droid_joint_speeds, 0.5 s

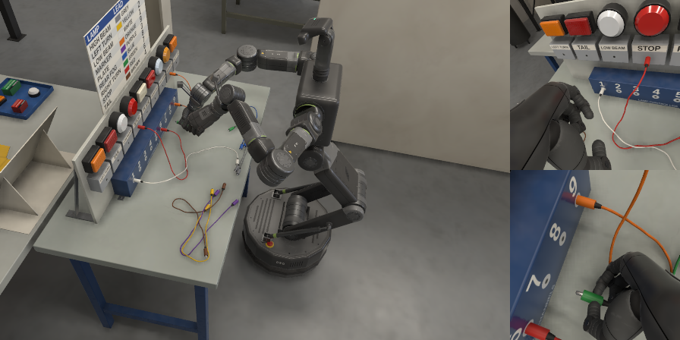R joints 91 -1 -99 64 -110 77 -6, 597 80 39, 44 52 -73, 1 -82 -57, 1, tips 17 35 106, 19 57 108, 6 45 63, -10 43 56, -22 42 51. L joints 139 75 -108 124 -103 87 -86, 432 333 278, 23 -26 -94, -76 -65 0, 18, tips 17 -24 106, 17 -70 108, 7 -44 74, -10 -40 66, -21 -39 60. Torso joints 279. Base. Camera 57 1428 1299, 8 -68 -73, -98 -20 8

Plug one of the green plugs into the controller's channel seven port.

[0.00, 0.00, 0.00, -0.01, 0.00, 0.00, 0.00, 1.00, -0.002, -0.010, 0.006, -0.002, 0.010, 0.007, 0.000, 0.000, 0.001, 0.000, 0.000, 0.000, 0.000, 0.000, 0.000, 0.00, 0.00, 0.00, 0.00, 0.00, 0.00, 0.00, 0.81, 0.000, 0.000, 0.000, 0.000, 0.000, 0.000, 0.000, 0.000, 0.000, 0.000, 0.000, 0.000, 0.000, 0.000, 0.000, 0.000, 0.000, 0.000, 0.000]
